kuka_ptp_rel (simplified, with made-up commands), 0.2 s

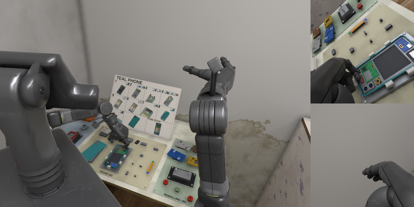R joints 61 -6 -19 124 15 -86 100, 455 29 592, 38 92 0, 92 -38 10, 96, tips 15 -12 123, 21 106 124, 4 106 125, -13 107 122, -28 104 102. L joints 11 63 -18 88 88 -68 -61, 384 421 24, -6 12 -99, -48 87 14, 36, tips 15 -11 114, 16 -79 113, 6 -44 74, -10 -40 66, -21 -39 59. Torso joints 358. Base. Camera -33 -291 814, 58 62 -54, 75 -66 5

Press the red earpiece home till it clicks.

R: PTP_REL {A1 0.01, A2 0.01, A3 0.02, A4 0.07, A5 0.02, A6 -0.06, A7 0.01}
L: PTP_REL {A1 0.16, A2 0.36, A3 0.18, A4 0.47, A5 0.19, A6 -0.34, A7 0.41}
L: GRIP(31.6)
L: SET_thumb({thumb_x -0.1, thumb_y -5.9, thumb_z -1.0})
L: SET_index({index_x 2.0, index_y 14.4, index_z -5.3})
L: SET_little({little_x -0.2, little_y 0.0, little_z -1.1})
